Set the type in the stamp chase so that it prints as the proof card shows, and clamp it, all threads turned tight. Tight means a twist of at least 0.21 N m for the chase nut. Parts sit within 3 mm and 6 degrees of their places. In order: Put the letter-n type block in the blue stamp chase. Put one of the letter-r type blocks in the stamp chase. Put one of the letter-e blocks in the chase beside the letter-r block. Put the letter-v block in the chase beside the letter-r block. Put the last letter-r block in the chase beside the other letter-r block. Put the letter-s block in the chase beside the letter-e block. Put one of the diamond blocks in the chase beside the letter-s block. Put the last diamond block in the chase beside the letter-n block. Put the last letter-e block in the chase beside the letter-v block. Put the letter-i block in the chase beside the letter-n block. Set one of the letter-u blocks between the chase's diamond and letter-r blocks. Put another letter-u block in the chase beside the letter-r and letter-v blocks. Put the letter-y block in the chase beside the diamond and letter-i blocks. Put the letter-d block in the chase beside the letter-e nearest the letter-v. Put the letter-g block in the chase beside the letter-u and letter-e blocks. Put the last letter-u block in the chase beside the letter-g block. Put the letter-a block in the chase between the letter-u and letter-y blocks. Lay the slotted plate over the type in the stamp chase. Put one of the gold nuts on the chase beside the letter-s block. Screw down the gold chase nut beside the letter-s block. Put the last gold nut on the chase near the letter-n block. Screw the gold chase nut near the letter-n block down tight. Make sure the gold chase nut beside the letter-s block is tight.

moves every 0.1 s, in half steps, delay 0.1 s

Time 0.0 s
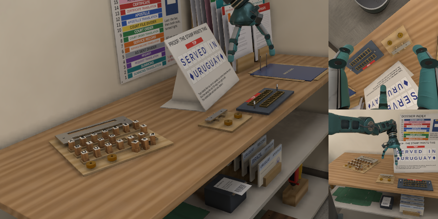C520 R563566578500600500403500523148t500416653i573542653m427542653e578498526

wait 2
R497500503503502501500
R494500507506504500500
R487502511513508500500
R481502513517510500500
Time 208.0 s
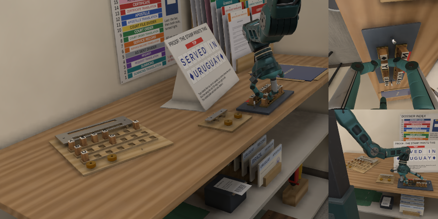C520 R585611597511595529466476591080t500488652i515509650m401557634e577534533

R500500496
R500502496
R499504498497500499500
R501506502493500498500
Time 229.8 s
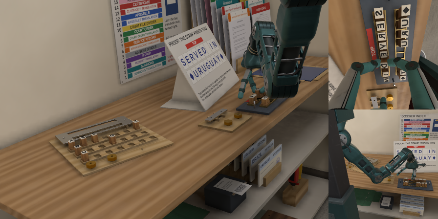C520 R578611612506600500533498406080t500487652i516509650m401557634e581581536

R498504501
R496502500
hold
R497502499
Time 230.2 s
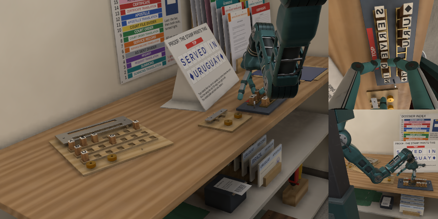C520 R578612612506600500533498406080t500487652i516509650m401557634e580582535

R499504498499500503500
R502504499498500507500
R507504502497500514500
R510504503495500521500
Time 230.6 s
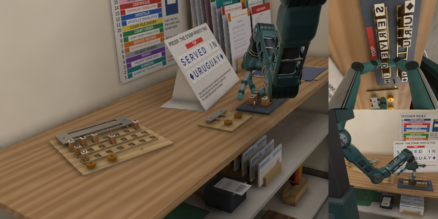C520 R578613612501600499533499406080t500487652i516509650m401557634e582582536

R510504503497500520500
R507504502497500516500
hold
hold
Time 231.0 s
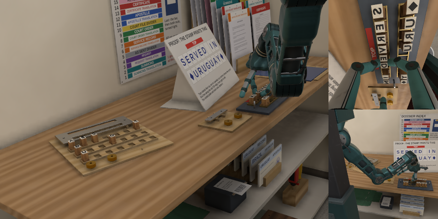C520 R579613612489599497533501406081t500487652i516509650m401557634e585581536

R499500498
hold
Rt500496499i503502499
hold
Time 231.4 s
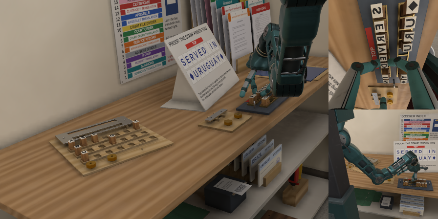C520 R579613612489599497533501406081t500487652i516509650m401557634e585581536

Rt500496499
Rt500496499i504502500
Rt500494501i503502502
Ri500500501
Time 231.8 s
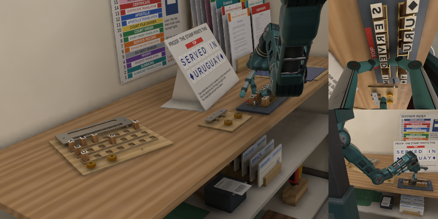C520 R579613612489599497533501406088t500481651i520512649m401557634e585581536

Ri498499501
Ri498499501
hold
Rt500499500i501500501
Ri501500501
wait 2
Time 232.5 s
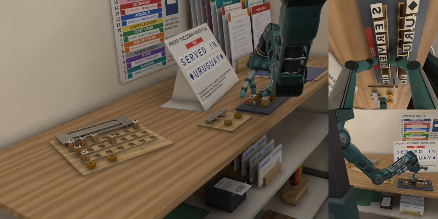C520 R579613612489599497533501406091t500476652i520512652m401557634e585581536

R500472500
R495440504504496499500
R472416517516474486500
R445410529530452472500
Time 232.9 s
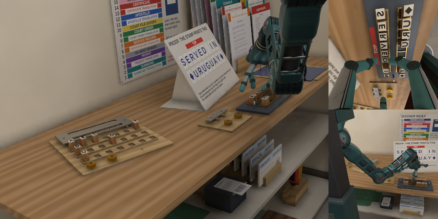C520 R577603614493600501540504408091t500476652i520512652m401557634e584579540

R427406534541442466500
R423406533542442465500
R419404528542444465500
R417404523542446465500
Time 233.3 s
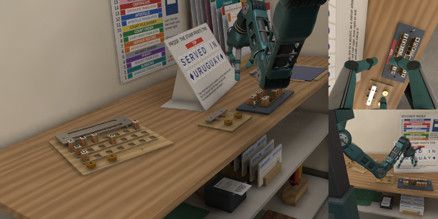C520 R562583622513594532575512435091t500476652i520512652m401557634e574575544

R414404515543448467500
R412404509543448467500
R412406503543450467500
R411408497545452466500
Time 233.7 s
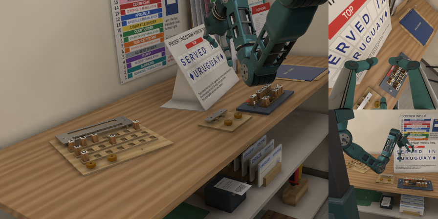C520 R546565625517578560594506466091t500476652i520512652m401557634e566573545

R409410491544454464500
R407412486544454464500
R405416480544454462500
R403422474544454458500
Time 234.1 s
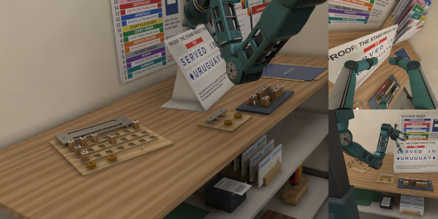C520 R527545624509551585599485498091t500476652i520512652m401557634e555570545

R400432471545454453500
R397444470544454452500
R395462471541454449500
R395478471537454446500
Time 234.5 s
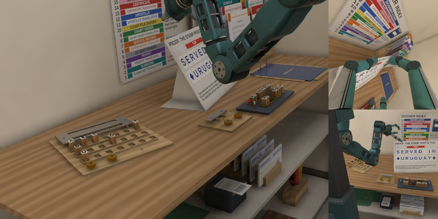C520 R505531619491522597584450519091t500476652i520512652m401557634e545568542

R396502473534454442500
R398520474531454439500
R398540474526454439500
R402556472524454440500
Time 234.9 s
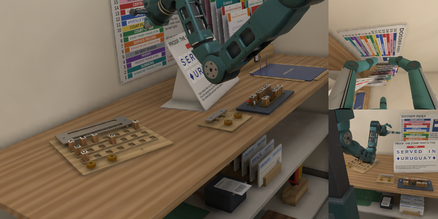C520 R480534613462510592541412526091t500476652i520512652m401557634e536566537

R407572468520452439500
R411580463518450440500
R417584456517450442500
R422590452516448445500
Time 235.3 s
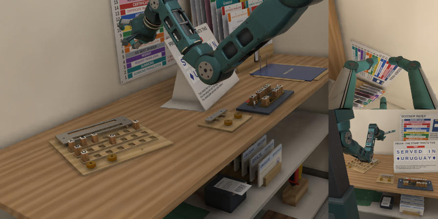C520 R462548607441519579497402521091t500476652i520512652m401557634e532565534

R428590446515448448500
R432588438515446449500
R439586429514444452500
R443582421515442454500
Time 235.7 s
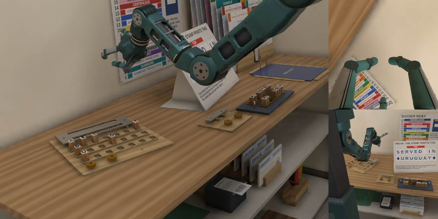C520 R447567595425537555456410501091t500476652i520512652m401557634e528564530

R446578413516438456500
R451572407516436458500
R457566401517436460500
R461562395518434461500
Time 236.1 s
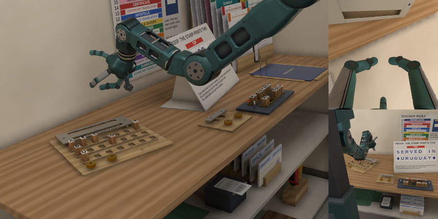C520 R435584576422558526437429468091t500476652i520512652m401557634e523562525

R466554393518430463500
R472548391519430465500
R476540389520430467500
R480536390522428468500
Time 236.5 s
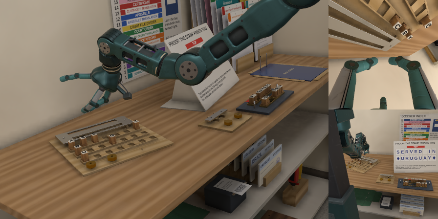C520 R428596553435576498447452430091t500476652i520512652m401557634e517559518

R486530394523428470500
R491526397522430473500
R495522408521436475500
R499520422519444478500
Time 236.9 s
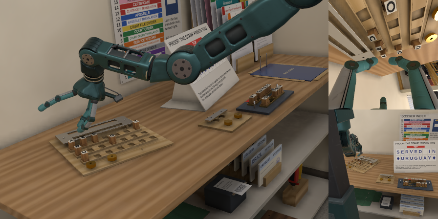C520 R426602530458589483482473405091t500476652i520512652m401557634e511556509

R500516442517456483500
R502514459513468489500
R501508478
R502502493501494497500
